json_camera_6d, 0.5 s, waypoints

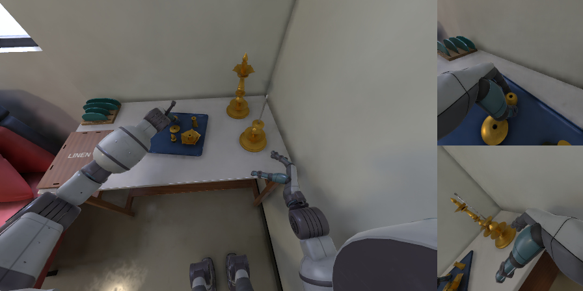R 201 79 626, -66 -35 67, 73 -52 45, 119, tips 21 -14 152, 30 130 154, 6 130 155. L -266 -159 866, 35 10 93, 79 50 -35, 19, tips 21 -30 153, 23 -84 155, 9 -54 85. Camera 650, 0 -57 -82
{"right": {"position": [0.201, 0.079, 0.626], "rotation": [-0.189, -0.782, -0.594, 0.725, -0.519, 0.452], "gripper": 0.119, "thumb": [0.021, -0.014, 0.152], "index": [0.030, 0.130, 0.154], "middle": [0.006, 0.130, 0.155]}, "left": {"position": [-0.266, -0.159, 0.866], "rotation": [0.501, -0.861, -0.091, 0.794, 0.498, -0.349], "gripper": 0.019, "thumb": [0.021, -0.030, 0.153], "index": [0.023, -0.084, 0.155], "middle": [0.009, -0.054, 0.085]}}

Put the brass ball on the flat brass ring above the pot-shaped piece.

{"right": {"position": [0.201, 0.079, 0.626], "rotation": [-0.189, -0.782, -0.594, 0.725, -0.519, 0.452], "gripper": 0.119, "thumb": [0.021, -0.014, 0.152], "index": [0.030, 0.130, 0.154], "middle": [0.006, 0.130, 0.155]}, "left": {"position": [-0.246, -0.185, 0.811], "rotation": [0.501, -0.861, -0.091, 0.794, 0.499, -0.349], "gripper": 0.005, "thumb": [0.022, -0.043, 0.150], "index": [0.024, -0.071, 0.152], "middle": [0.009, -0.055, 0.080]}}
